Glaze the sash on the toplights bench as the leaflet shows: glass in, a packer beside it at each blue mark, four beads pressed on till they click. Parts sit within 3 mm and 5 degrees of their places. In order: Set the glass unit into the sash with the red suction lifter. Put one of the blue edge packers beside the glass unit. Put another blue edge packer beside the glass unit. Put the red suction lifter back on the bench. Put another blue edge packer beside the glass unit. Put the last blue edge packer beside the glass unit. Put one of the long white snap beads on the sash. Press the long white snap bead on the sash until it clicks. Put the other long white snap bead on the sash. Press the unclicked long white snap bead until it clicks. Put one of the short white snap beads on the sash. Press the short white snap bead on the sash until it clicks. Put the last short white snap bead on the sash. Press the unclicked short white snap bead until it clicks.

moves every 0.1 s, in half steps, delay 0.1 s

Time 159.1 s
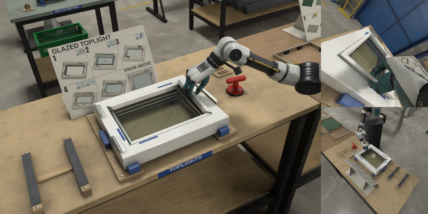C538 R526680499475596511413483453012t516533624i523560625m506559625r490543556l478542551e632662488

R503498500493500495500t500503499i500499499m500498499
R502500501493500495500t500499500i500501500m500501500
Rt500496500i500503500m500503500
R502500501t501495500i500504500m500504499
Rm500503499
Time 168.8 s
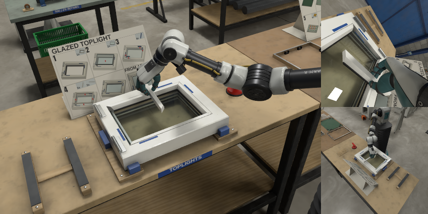C538 R482670491497594533409510461012t515533624i524560626m506560625r490543556l478542551e577644460

B541520515
B535517513
B530515511
B524512509
B517509506
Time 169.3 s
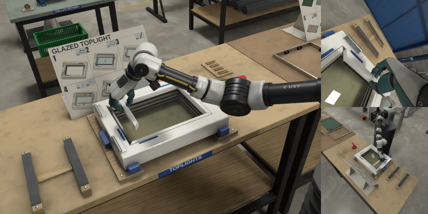C538 R460670469495594532411510456012t515533624i523559625m506559625r490543556l478542551e556644442

B510505503
hold
hold
hold
hold
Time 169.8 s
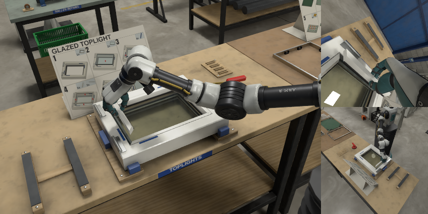C538 R457669465495595532411510456012t515533624i523559625m506559625r490543556l478542551e552644437

hold
hold
hold
hold
hold
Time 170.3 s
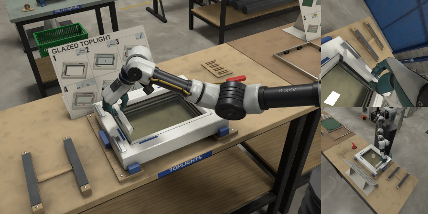C538 R457669465495594532411510456012t515533624i523559625m506559625r490543556l478542551e551644437

hold
hold
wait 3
R500516500505500506500
R498536503509498511500
R499548502508498510500
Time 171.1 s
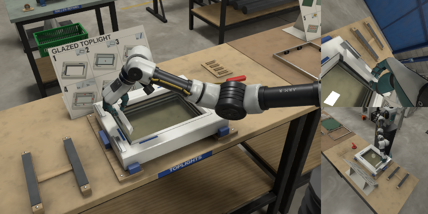C538 R457670465494594533411510456012t515533624i523559625m506559625r490543556l478542551e552645437

R500538503
R502524497502500504500
R503514492
R502506487
R503500485
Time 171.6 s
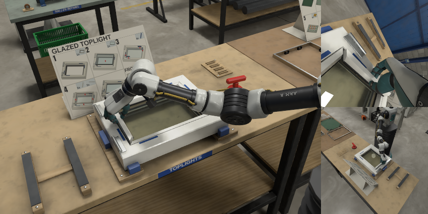C538 R456680465489592537411507455012t515533624i523559625m506559625r490543556l478542551e556651438

R504498488498500499500
R505498493497500498500
R502496497492500497500
R502498497492500497500t501511497i499494498m500496498
R503498500492500497500t500504499i500498499m500499499
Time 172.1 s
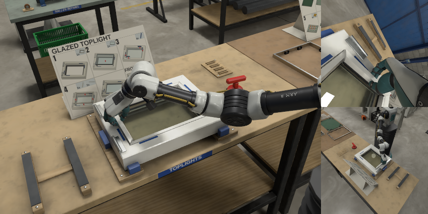C538 R456680463490593535411507455012t515533624i523559625m506559625r490543556l478542551e555651437

R503500500495500497500t500499500i500501500m500501500
R503498500497500498500t500497499i500504500m500504500
R501498498t500496499i500506500m500505500
R503498500t500497500
Rt500498500
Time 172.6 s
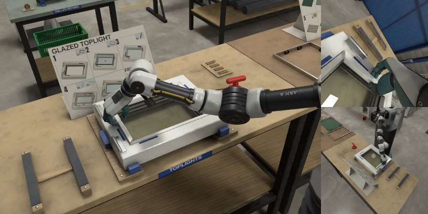C538 R456681463492595531411507455017t514529624i523560624m506562625r490543556l478542551e554649437

Ri500504501
R503498500i500504501
Ri501505501
Ri501505501
R504496501499500502500i501505502
R510490502497500505500
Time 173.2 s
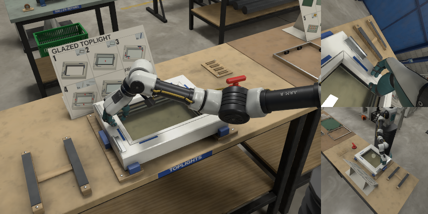C538 R456681464492595531411507455022t514528624i523564624m506564625r490543556l478542551e554649437

R519488508496500509500
R528492512494500513500
R528498512494500513500i500499499m500501500r500499502l500499501
R523504506495500511500i500498499r500498506l500498505
R510510500496500509500r500499505l500499504
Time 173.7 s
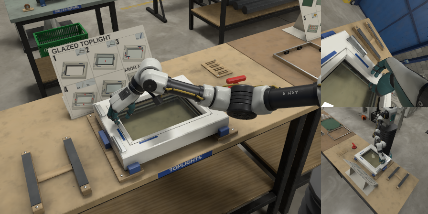C538 R460680466484595527411497455024t514527624i523567626m506565625r490542557l478541551e562653446

R502516497t501500501r500499503l500499503
R500522497r500500502l500500502
R500530497r500500502
R501536498i501502501r500500502
R503540500i502503502r500500502l501500502
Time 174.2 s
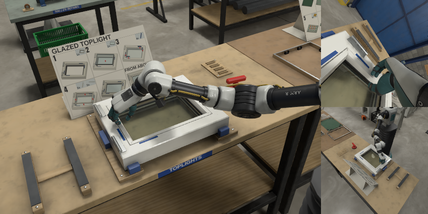C538 R459681465478594525411492455022t515527625i522563624m506565625r490541562l478540556e565654448

R504540501i502504502
Ri503505503r500500502
Ri503506503r500499501
Ri503507503l500499501
Ri503508503
R504536501i504509503
R503520500
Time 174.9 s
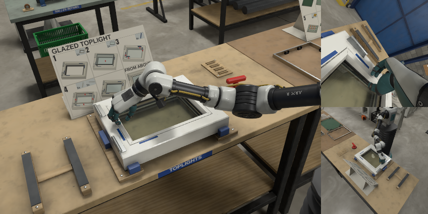C538 R459681465477594525411490455022t515527625i523562624m506565625r490540565l479539559e565655448

R504496498t500495500i504515503m500506501
R508464496t500483500i505530501m500518501r500500501
R511430491500500497500t500481499i503534498m500519500
R524396487499500502500i499516498l500500501
R536384484i496498499
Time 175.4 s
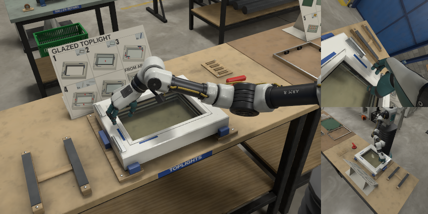C538 R460676466480595524411493455055t515515625i528589626m506580626r490540566l479539559e565653450

R540388484t500498500i497491500m500502500
R536402486501500498500i498493500
R525426488
R517448490502500497500
R511472495
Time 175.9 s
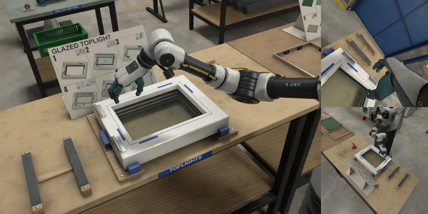C538 R468652462480595525411493455063t515508624i524586625m506585625r490540566l478539560e567646457

hold
hold
hold
hold
hold
